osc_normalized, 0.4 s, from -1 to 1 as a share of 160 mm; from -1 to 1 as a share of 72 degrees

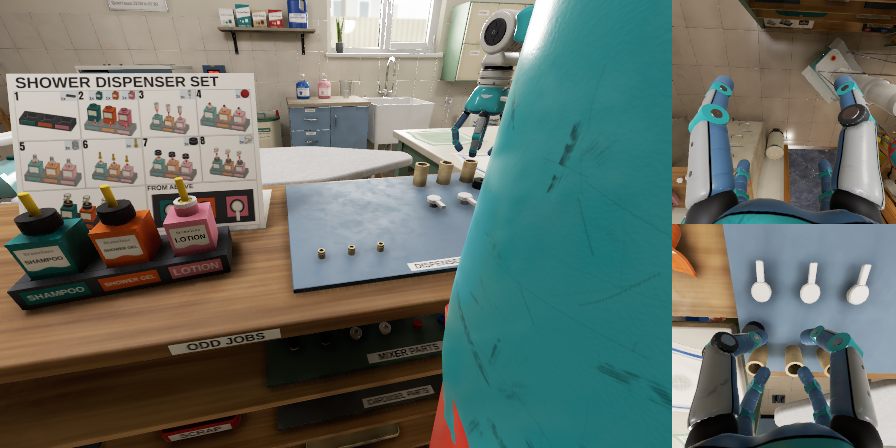R 175 -759 116, 0 0 -100, 100 -1 0, 51, tips 0 -32 123, 32 0 123, 0 32 123, -32 0 123. L 435 285 323, 0 0 -100, 0 -100 0, 126, tips 0 73 123, 73 0 123, 0 -73 123, -73 0 123. Base. Head -58 31. Camera 123 -76 280, 45 -73 -52, -85 -53 0

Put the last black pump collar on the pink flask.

[-0.177, -0.271, -0.286, 0.000, -0.003, 0.078, 0.19, 0.000, 0.000, 0.000, 0.000, 0.000, 0.000, 0.000, 0.000, 0.000, 0.000, 0.000, 0.000, 0.000, 0.000, 0.000, 0.000, 0.000, 0.000, -1.00, 0.000, 0.000, 0.000, 0.000, 0.000, 0.000, 0.000, 0.000, 0.000, 0.000, 0.000, 0.000, 0.000, 0.000, 0.000, 0.000, 0.000]
